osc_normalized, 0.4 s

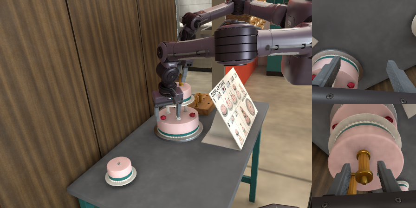R 583 -173 285, 18 18 -97, -71 71 0, 44. L 570 154 239, 13 -23 -97, 87 50 0, 77. Base. Camera 317 1022 696, 30 -86 -40, -95 -28 -10

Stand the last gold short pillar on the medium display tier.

[-0.003, -0.009, 0.009, 0.000, 0.000, 0.000, 0.21, 0.000, 0.000, 0.000, 0.000, 0.000, 0.000, -0.39, 0.000, 0.000, 0.000]
